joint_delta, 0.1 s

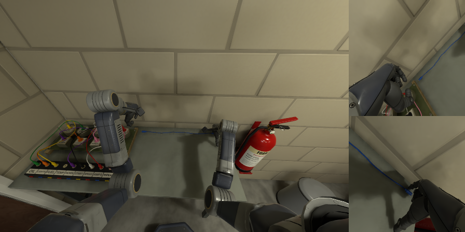R joints -8 30 28 84 -12 -74 -16, 574 -314 16, -5 -13 -99, 99 -13 -3, 72, tips 15 -12 123, 16 105 124, 6 44 74, -10 40 66, -21 39 59. L joints -14 49 12 101 -7 -108 -21, 551 160 223, 8 12 -99, -96 28 -4, 10, tips 17 -29 106, 18 -65 108, 6 -43 74, -10 -41 66, -22 -39 60. Torso joints 606. Base. Camera 118 -7 625, 75 -6 -66, -8 -100 0

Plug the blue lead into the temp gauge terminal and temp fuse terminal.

R499499500501500500501498t500504501i500494501m500500500r500500499l500500500 Lt500500500i500500500m500500500r500500500l500500500 B500500500
